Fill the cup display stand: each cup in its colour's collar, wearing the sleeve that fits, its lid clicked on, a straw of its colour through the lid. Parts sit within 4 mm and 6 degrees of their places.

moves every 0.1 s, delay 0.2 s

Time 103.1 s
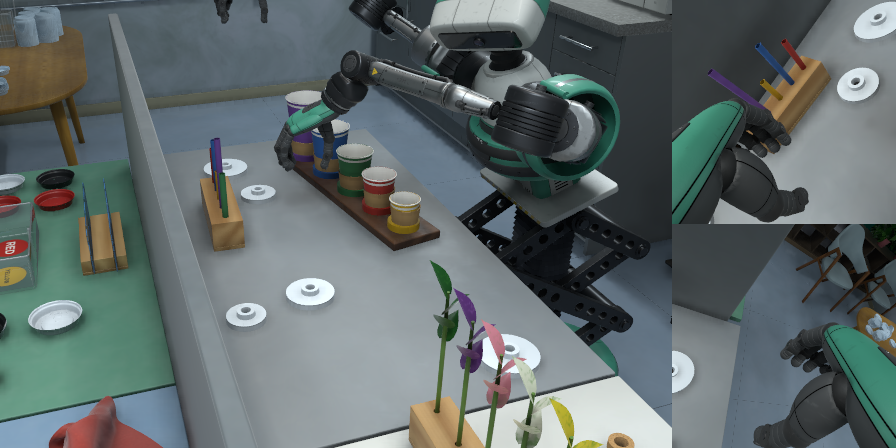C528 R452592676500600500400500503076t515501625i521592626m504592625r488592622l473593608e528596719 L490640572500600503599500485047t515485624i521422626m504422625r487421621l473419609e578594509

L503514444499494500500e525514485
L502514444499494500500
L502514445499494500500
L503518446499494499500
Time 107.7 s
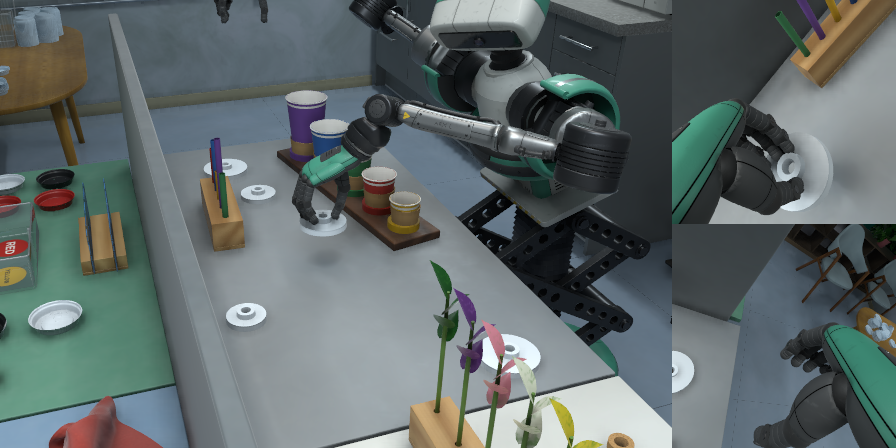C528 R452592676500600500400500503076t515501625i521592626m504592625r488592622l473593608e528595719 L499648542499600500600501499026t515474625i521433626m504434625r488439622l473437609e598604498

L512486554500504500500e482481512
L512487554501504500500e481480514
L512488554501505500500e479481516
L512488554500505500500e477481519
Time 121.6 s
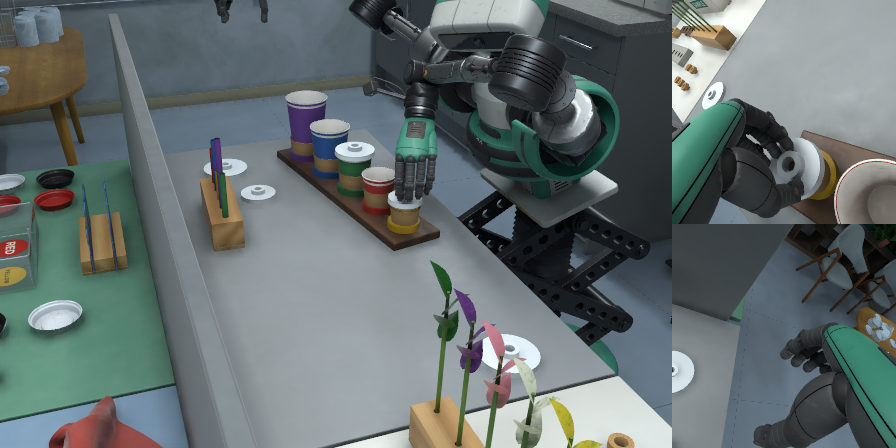C528 R452592676500600500400500503076t515501625i521592626m504592625r488592622l473593608e528596719 L538652570500600502520498598032t514477624i521429625m504430625r488434622l473432610e576579521

L491485484500507500500m500497500
L485489471500511500500
L480492461500515500500e530515472
L479495455499518500500
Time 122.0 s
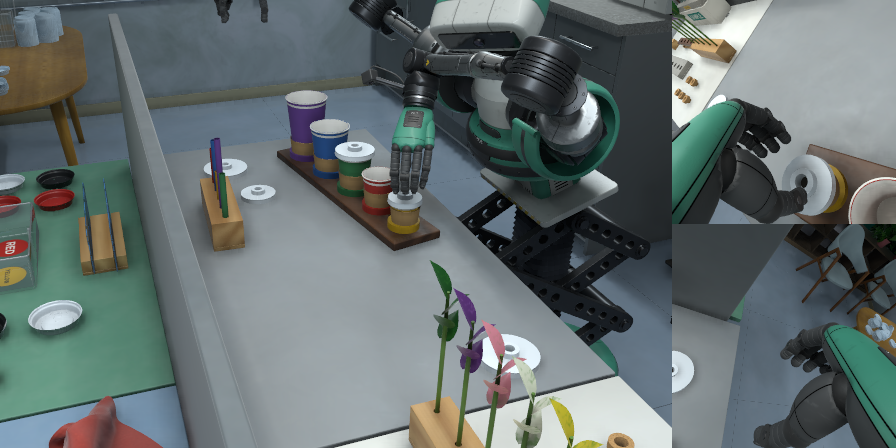C528 R452592676500600500400500503076t515501625i521592626m504592625r488592622l473593608e528596719 L535645565500600502526498596048t514485624i521421625m504422625r487421622l472420610e581579517

L481498455499519500500
L484500456499519500500
L487501457500519501500
L490502457500519501500e535536480
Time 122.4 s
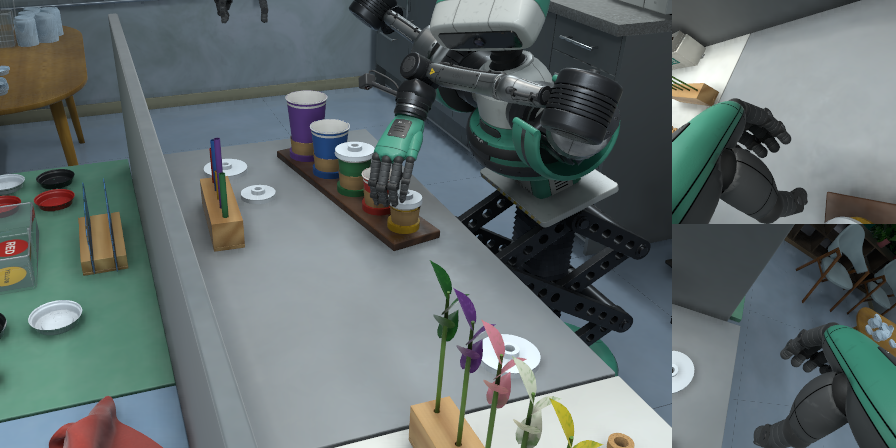C528 R452592676500600500400500503076t515501625i521592626m504592625r488592622l473593608e528595719 L526643547501600502550498587048t514485624i521421625m504422625r488421622l472419610e593587506

L493504458499518501500
L496504459499518500500
L499504461499519500500
L502504462500519501500
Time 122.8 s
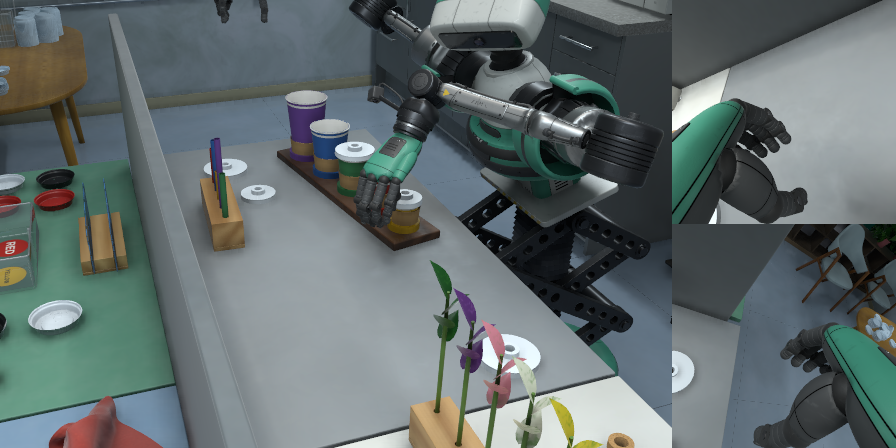C528 R452592676500600500400500503076t515501625i521592626m504592625r488592622l473593608e528595719 L522644530501600501571498571049t514485624i521421625m504422625r488421622l472419610e608601497

L506505463500519501500
L509505464499519500500
L511505466499519500500
L514505467500519500500
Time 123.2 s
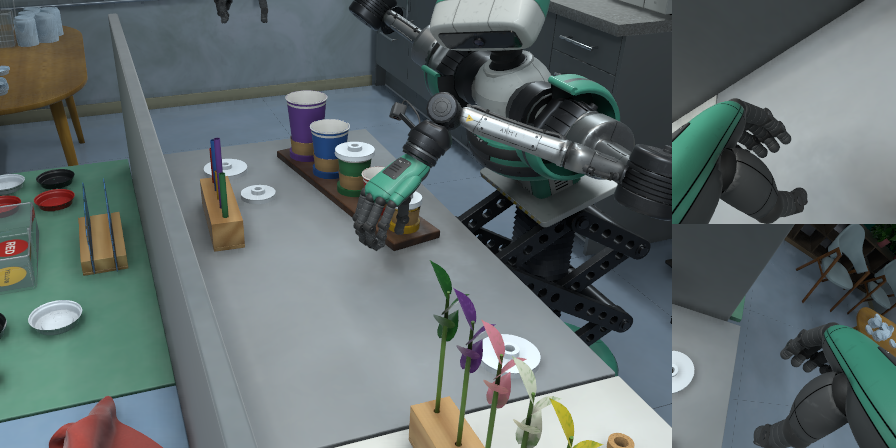C528 R452592676500600500400500503076t515501625i521592626m504592625r488592622l473593608e528595719 L524646514501600501587499549049t514485624i521421625m504422625r488421622l472419610e622612495

L518505468500519500500
L521506469500519500500
L524506469500519500500
L527506470500519500500
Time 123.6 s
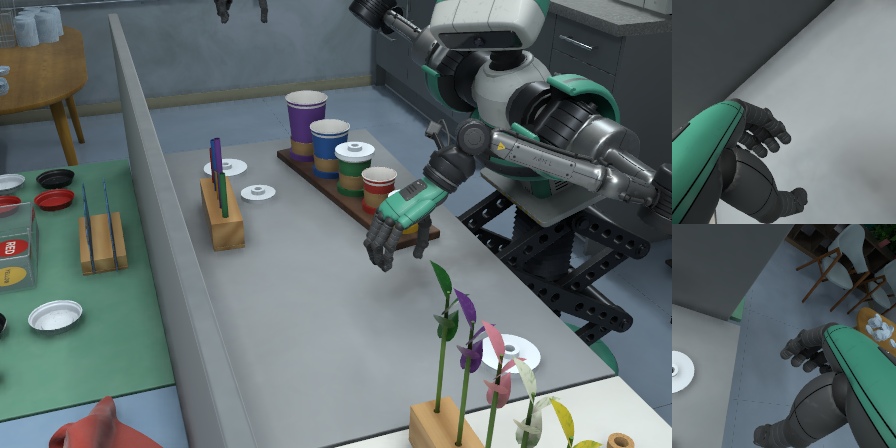C528 R452592676500600500400500503076t515501625i521592626m504592625r488592622l473593608e528595719 L530648500501600501597499524049t514485624i521421625m504422625r488421622l472419610e633622497

L529506472499519500500
L533507473499519500500
L536508474500519500500e515515509
L539508474500520500500e513517509
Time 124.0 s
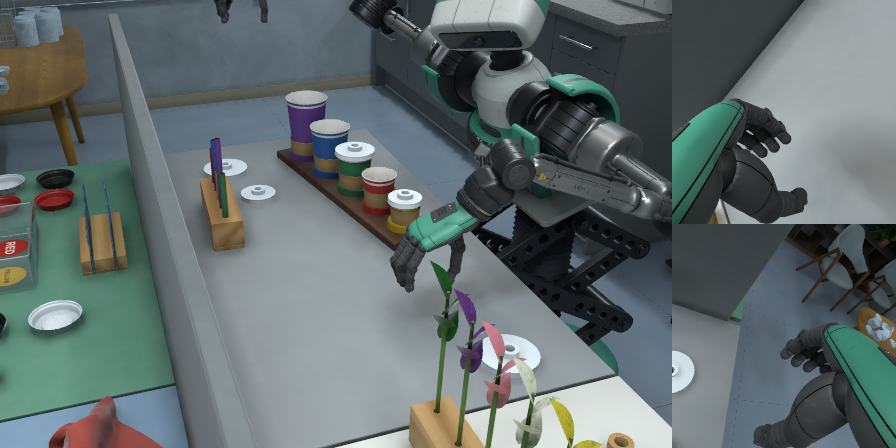C528 R452592676500600500400500503076t515501625i521592626m504592625r488592622l473593608e528595719 L541651488500600500600500498049t514485624i521421625m504422625r488421622l472419610e642628500

L541509476500520500500
L542511478500518500500
L541512480500517499500
L533513485500513499500
